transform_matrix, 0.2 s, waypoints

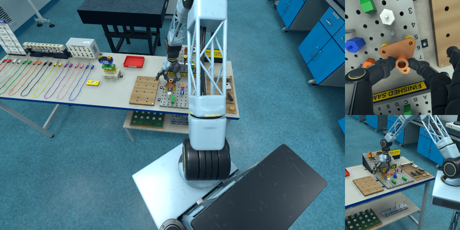R 665 -262 82, 2 6 -100, 86 51 5, 19, tips 0 -24 175, 30 95 176, 0 19 177, -30 95 176. Camera -1 165 876, 44 -29 -85, -55 -83 0
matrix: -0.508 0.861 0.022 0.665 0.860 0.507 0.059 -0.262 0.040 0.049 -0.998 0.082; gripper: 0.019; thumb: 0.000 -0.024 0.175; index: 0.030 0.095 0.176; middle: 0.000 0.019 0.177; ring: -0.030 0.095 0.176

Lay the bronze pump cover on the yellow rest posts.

matrix: -0.509 0.861 0.028 0.665 0.860 0.507 0.056 -0.262 0.034 0.053 -0.998 0.074; gripper: 0.005; thumb: 0.000 -0.004 0.167; middle: 0.000 -0.010 0.163
